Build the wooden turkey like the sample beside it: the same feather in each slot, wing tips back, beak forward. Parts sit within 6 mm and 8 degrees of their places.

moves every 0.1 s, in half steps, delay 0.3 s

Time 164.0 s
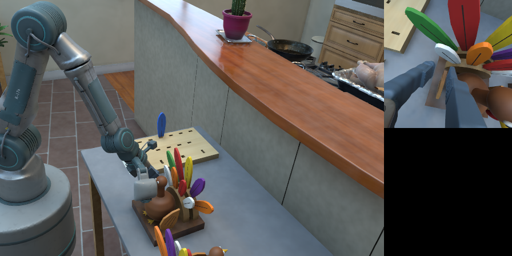C531 R490695491551582527547499412030e403562477

R485410465500490482500
R473434440499494490500
R467466419498500498500
R461492408500504506500
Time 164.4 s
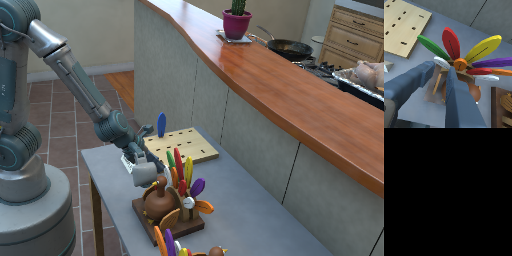C531 R489676488558576530553494415030e385559478

R458508404499506512500
R456514404499506514500
R457514408501506514500
R463512417501508514500
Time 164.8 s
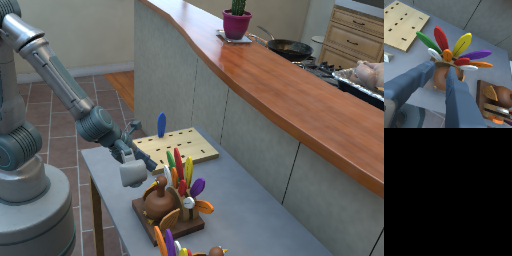C531 R482670470558576530553494415030e380558478

R469508433499508510500
R480504456498504506500
R488502475
R495502490500502502500
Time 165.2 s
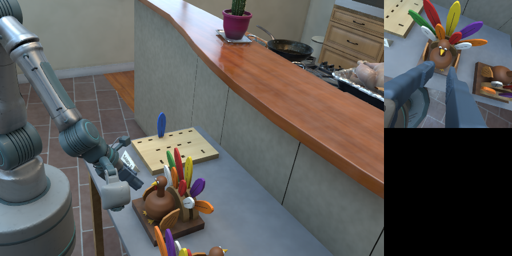C531 R475673453552580529550499413030e382558476

hold
hold
hold
hold
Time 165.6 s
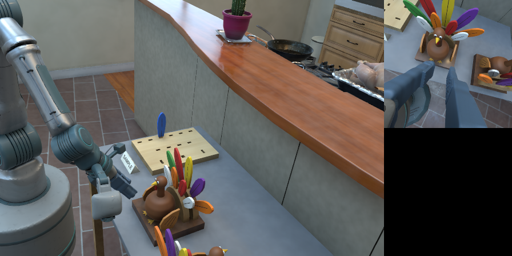C531 R472674447551582527548500412030e383559474

hold
R500498502
hold
hold
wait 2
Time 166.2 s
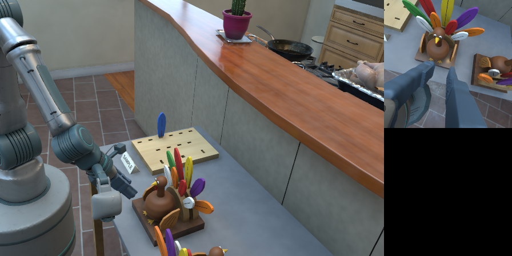C531 R472674447551582527547500412030e383559474

hold
hold
hold
hold
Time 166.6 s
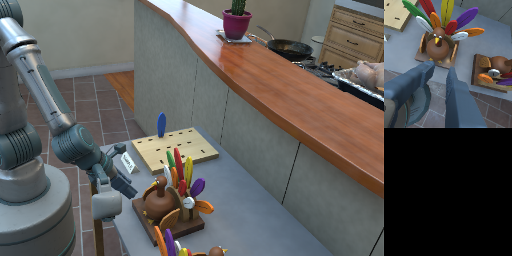C531 R472674447551582527547500412030e383559474

hold
hold
hold
hold
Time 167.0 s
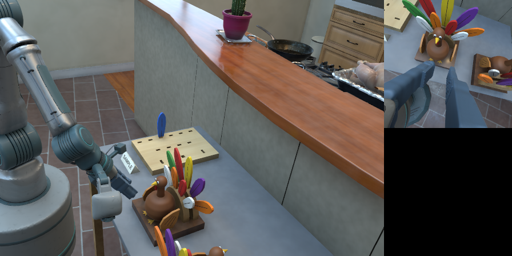C531 R472674447551582527547500412030e383559474

done
